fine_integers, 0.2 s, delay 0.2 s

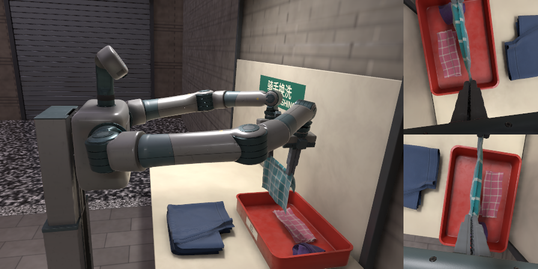R 758 -151 320, -1 13 -99, 100 -1 -1, 3. L 759 41 320, -1 -12 -99, -100 1 0, 3. Base. Camera 181 -1087 775, 21 93 -29, 98 -21 4
75810,-15112,31996,-21645,-21410,-1306,289,75945,4075,31985,21466,-21668,1262,250,0,0,0

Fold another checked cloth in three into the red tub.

75813,-15009,32014,-21669,-21430,-1254,160,75945,4256,31982,21464,-21664,1267,402,3,41,-2
